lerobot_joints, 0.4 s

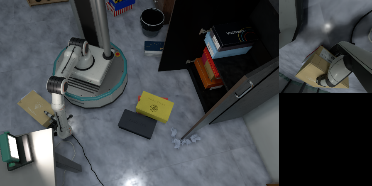R joints -9 72 87 -74 75 -42, 491 -157 160, -30 -96 -1, 0 1 -100, 82, tips 23 12 177, 30 116 178, 6 116 178, -17 116 173, -39 127 155. Torso joints 6. Base. Camera 791 643 1747, -42 -10 -90, -32 95 5
{"j1.pos": -8.6, "j2.pos": 71.7, "j3.pos": 87.3, "j4.pos": -73.5, "j5.pos": 74.6, "j6.pos": -42.2, "grip.pos": 60, "thumb_x.pos": 22.7, "thumb_y.pos": 12.3, "thumb_z.pos": 176.9, "index_x.pos": 29.9, "index_y.pos": 116.0, "index_z.pos": 178.1, "middle_x.pos": 5.9, "middle_y.pos": 116.0, "middle_z.pos": 178.2, "ring_x.pos": -17.4, "ring_y.pos": 115.8, "ring_z.pos": 172.6, "little_x.pos": -38.7, "little_y.pos": 126.7, "little_z.pos": 154.9, "t1.pos": 6.4, "forward.pos": 0.0, "left.pos": 0.0, "turn_left.pos": 0.0}

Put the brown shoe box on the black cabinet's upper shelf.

{"j1.pos": -10.3, "j2.pos": 61.3, "j3.pos": 97.3, "j4.pos": -74.5, "j5.pos": 72.6, "j6.pos": -45.1, "grip.pos": 49, "thumb_x.pos": 21.6, "thumb_y.pos": 55.2, "thumb_z.pos": 169.9, "index_x.pos": 28.7, "index_y.pos": 92.7, "index_z.pos": 175.1, "middle_x.pos": 6.4, "middle_y.pos": 102.1, "middle_z.pos": 175.8, "ring_x.pos": -17.8, "ring_y.pos": 110.9, "ring_z.pos": 171.6, "little_x.pos": -38.8, "little_y.pos": 126.3, "little_z.pos": 155.5, "t1.pos": 6.5, "forward.pos": 0.0, "left.pos": 0.0, "turn_left.pos": 0.0}
